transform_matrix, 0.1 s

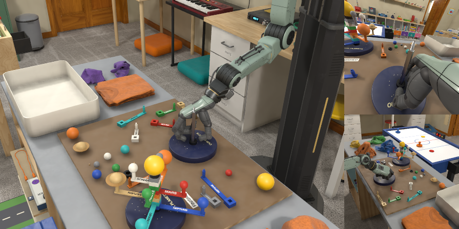R 467 285 799, 8 40 -91, 99 -13 3, 25, tips 22 25 129, 22 86 131, 8 52 89, -13 48 79. Base. Camera 691 1274 1543, -13 -84 -53, -99 16 0
matrix: 0.108 0.991 0.077 0.467 0.907 -0.130 0.402 0.285 0.408 0.026 -0.913 0.799; gripper: 0.025; thumb: 0.022 0.025 0.129; index: 0.022 0.086 0.131; middle: 0.008 0.052 0.089; ring: -0.013 0.048 0.079
base: 0.000 0.000 0.000

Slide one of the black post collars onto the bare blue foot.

matrix: 0.062 0.997 0.053 0.465 0.918 -0.078 0.389 0.277 0.392 0.025 -0.920 0.831; gripper: 0.024; thumb: 0.022 0.026 0.129; ring: -0.014 0.048 0.080
